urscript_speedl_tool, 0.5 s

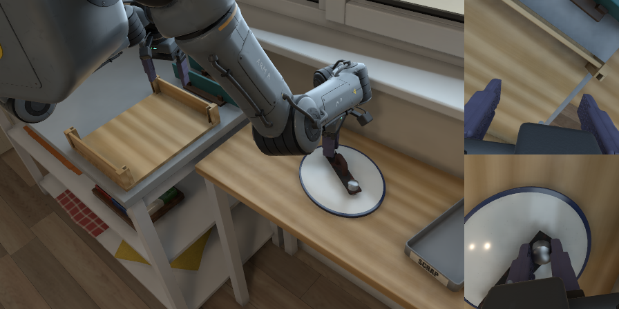R 147 809 858, 0 100 0, 46 0 89, 23. L -270 661 1048, 0 100 0, 93 0 -37, 94. Base. Camera 1643, -9 68 73, 99 14 0

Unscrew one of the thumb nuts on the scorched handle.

speedl(in_tool([0.000, 0.000, 0.000, 0.00, 0.00, -0.27]), a=5) # right
rq_move(151) # right
speedl(in_tool([0.000, 0.000, 0.000, 0.00, 0.00, 0.00]), a=5) # left
rq_move(0) # left
set_base([0.000, 0.000, 0.000])
